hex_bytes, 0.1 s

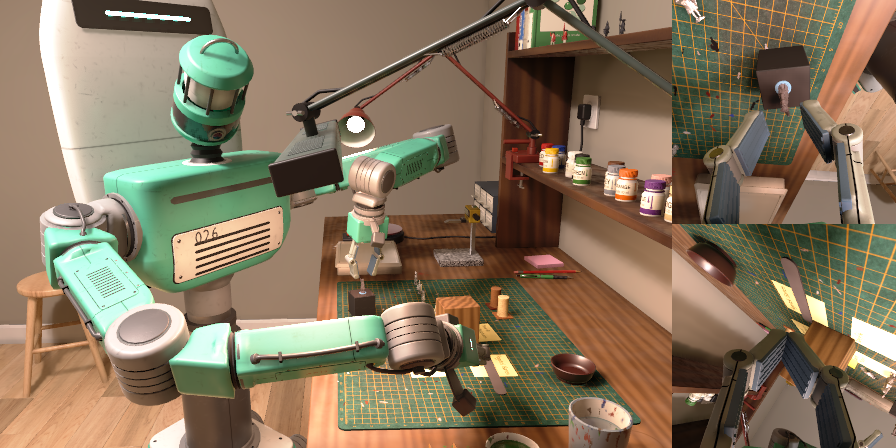R 216 438 784, 58 51 64, -82 39 43, 0. L 50 406 1112, -8 98 18, -92 0 -40, 28. Base. Camera 512, -1 26 97, 100 2 0

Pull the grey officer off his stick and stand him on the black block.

800800800800800800FFF8727A97AC800800800C19800800800
